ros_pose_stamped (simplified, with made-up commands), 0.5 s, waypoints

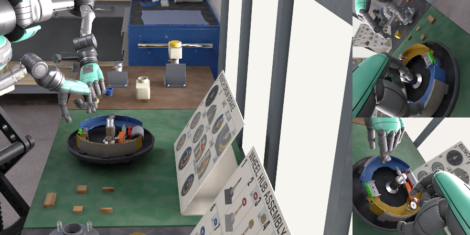R 445 -14 182, 6 14 -99, 38 91 15, 34, tips 15 13 125, 15 81 126, 6 43 74, -10 40 66, -22 39 60. L 385 150 136, 29 -2 -96, -48 86 -16, 28, tips 15 -17 125, 15 -77 125, 6 -44 74, -10 -40 66, -21 -39 60. Base. Camera 1338 -1214 800, -40 83 -39, 90 44 2
right_pose: {position: {x: 0.4453, y: -0.0141, z: 0.1820}, orientation: {x: 0.195, y: 0.978, z: 0.076, w: 0.014}}
right_gripper: {position: 0.0343}
right_thumb: {thumb_x: 0.0152, thumb_y: 0.0127, thumb_z: 0.1246}
right_index: {index_x: 0.0152, index_y: 0.0808, index_z: 0.1257}
right_middle: {middle_x: 0.0064, middle_y: 0.0432, middle_z: 0.0738}
right_ring: {ring_x: -0.0100, ring_y: 0.0403, ring_z: 0.0662}
right_little: {little_x: -0.0216, little_y: 0.0392, little_z: 0.0597}
left_pose: {position: {x: 0.3849, y: 0.1498, z: 0.1361}, orientation: {x: -0.259, y: 0.955, z: -0.046, w: 0.139}}
left_gripper: {position: 0.0282}
left_thumb: {thumb_x: 0.0147, thumb_y: -0.0169, thumb_z: 0.1246}
left_index: {index_x: 0.0150, index_y: -0.0766, index_z: 0.1254}
left_middle: {middle_x: 0.0064, middle_y: -0.0437, middle_z: 0.0742}
left_ring: {ring_x: -0.0102, ring_y: -0.0402, ring_z: 0.0658}
left_little: {little_x: -0.0211, little_y: -0.0390, little_z: 0.0595}
base: {forward: 0.0000, left: 0.0000, turn_left: 0.000}

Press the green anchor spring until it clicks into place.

right_pose: {position: {x: 0.4454, y: -0.0140, z: 0.1820}, orientation: {x: 0.195, y: 0.978, z: 0.076, w: 0.014}}
right_thumb: {thumb_x: 0.0154, thumb_y: 0.0132, thumb_z: 0.1247}
right_index: {index_x: 0.0152, index_y: 0.0810, index_z: 0.1257}
right_middle: {middle_x: 0.0064, middle_y: 0.0432, middle_z: 0.0739}
right_ring: {ring_x: -0.0101, ring_y: 0.0400, ring_z: 0.0658}
right_little: {little_x: -0.0209, little_y: 0.0390, little_z: 0.0592}
left_pose: {position: {x: 0.4194, y: 0.1740, z: 0.1372}, orientation: {x: -0.532, y: 0.843, z: -0.037, w: 0.068}}
left_thumb: {thumb_x: 0.0143, thumb_y: -0.0169, thumb_z: 0.1247}
left_middle: {middle_x: 0.0063, middle_y: -0.0433, middle_z: 0.0738}
left_ring: {ring_x: -0.0103, ring_y: -0.0406, ring_z: 0.0656}
left_little: {little_x: -0.0216, little_y: -0.0388, little_z: 0.0597}
base: {forward: -0.0001, left: 0.0002, turn_left: 0.000}
